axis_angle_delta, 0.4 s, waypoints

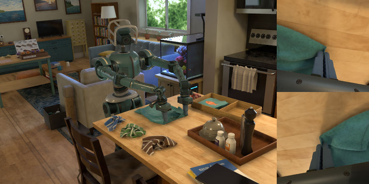R 650 -95 30, 15 7 -99, -99 0 -15, 3. L 650 95 25, 15 -8 -98, 99 -1 15, 3. Base. Camera 1931 -1220 843, -77 55 -33, 59 80 -5

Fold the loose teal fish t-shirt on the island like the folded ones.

right position: 0.1 -0.1 -0.1; rotation: -0.64 -0.76 -0.11 0.1; gripper: 0.3
left position: 0.0 0.0 -0.1; rotation: 0.64 -0.67 0.38 0.1; gripper: 0.1
base: 0.0 0.0 0.0
